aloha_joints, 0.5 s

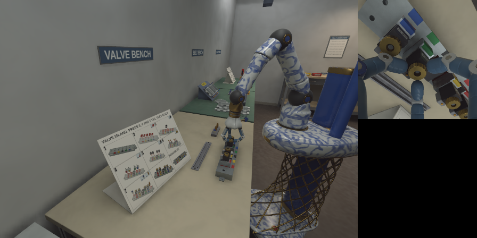R joints 2 28 6 124 -6 28 -69, 436 22 95, 0 0 -100, 20 98 0, 29, tips 0 -23 133, 20 11 133, -19 11 132. Torso joints 594. Base. Camera 834 800 565, -12 -92 -38, -99 13 1
[0.037, 0.492, 0.110, 2.160, -0.111, 0.491, -1.208, 0.21, 0.000, -0.023, 0.133, 0.020, 0.011, 0.133, -0.019, 0.011, 0.132, 0.594, 0.000, 0.000, 0.000]

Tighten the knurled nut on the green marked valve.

[0.290, 0.527, 0.404, 2.158, -0.403, 0.526, -2.063, 0.21, 0.000, -0.023, 0.133, 0.020, 0.011, 0.133, -0.020, 0.011, 0.133, 0.594, 0.000, 0.000, 0.000]
